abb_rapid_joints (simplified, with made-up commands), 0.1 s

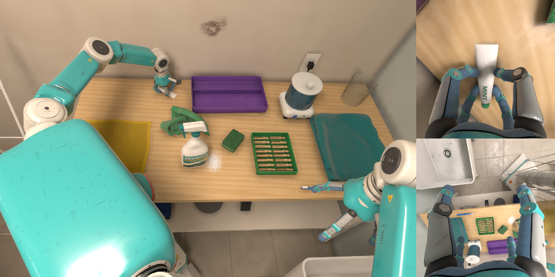R joints 112 83 -80 89 -64 111 124, 415 -389 456, 0 0 -100, 0 100 0, 126, tips 0 -73 123, 72 0 123, 0 72 123, -72 0 123. L joints 71 57 -102 54 -71 54 -106, 555 491 13, 10 4 -99, -38 -92 -7, 35, tips 0 26 122, 25 0 122, 0 -22 122, -23 0 122. Torso joints 557. Base. Camera 51 -313 992, 41 38 -83, 75 -65 7
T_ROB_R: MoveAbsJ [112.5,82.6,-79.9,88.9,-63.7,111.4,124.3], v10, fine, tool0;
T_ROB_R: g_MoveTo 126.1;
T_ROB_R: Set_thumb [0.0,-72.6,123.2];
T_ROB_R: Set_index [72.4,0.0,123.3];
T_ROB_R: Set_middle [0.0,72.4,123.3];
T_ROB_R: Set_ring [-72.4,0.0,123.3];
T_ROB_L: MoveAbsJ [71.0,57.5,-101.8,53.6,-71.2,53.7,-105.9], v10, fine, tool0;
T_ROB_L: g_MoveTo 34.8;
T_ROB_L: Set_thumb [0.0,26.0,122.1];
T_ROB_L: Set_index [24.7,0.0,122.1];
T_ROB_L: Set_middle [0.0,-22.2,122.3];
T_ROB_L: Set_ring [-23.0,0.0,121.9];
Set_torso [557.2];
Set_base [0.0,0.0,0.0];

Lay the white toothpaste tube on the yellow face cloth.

T_ROB_R: MoveAbsJ [112.5,82.7,-79.9,89.0,-63.7,111.4,124.3], v10, fine, tool0;
T_ROB_L: MoveAbsJ [72.0,58.8,-102.1,55.7,-71.8,54.1,-104.9], v100, fine, tool0;
T_ROB_L: g_MoveTo 19.0;
T_ROB_L: Set_thumb [0.0,16.8,119.0];
T_ROB_L: Set_index [10.8,0.0,116.8];
T_ROB_L: Set_middle [0.0,-7.6,116.1];
T_ROB_L: Set_ring [-9.1,0.0,115.9];
